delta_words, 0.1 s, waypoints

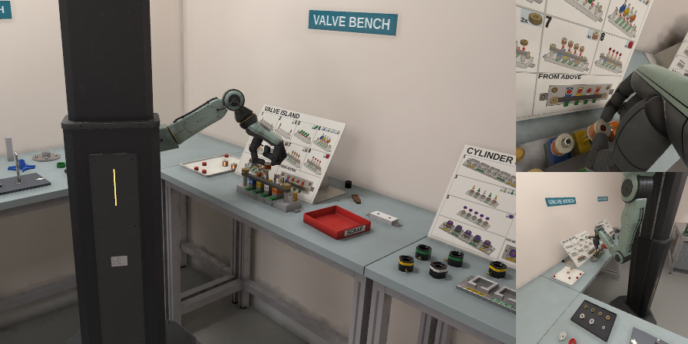R 50 550 1752, -1 100 0, 100 1 -6, 9, tips 22 36 128, 24 74 131, 8 54 76, -13 51 67. Base. Camera 666, 1 31 95, 100 -3 0

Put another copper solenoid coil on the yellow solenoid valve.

R down 8 cw 1 close 9t500505498i501494498m500499502r500500501
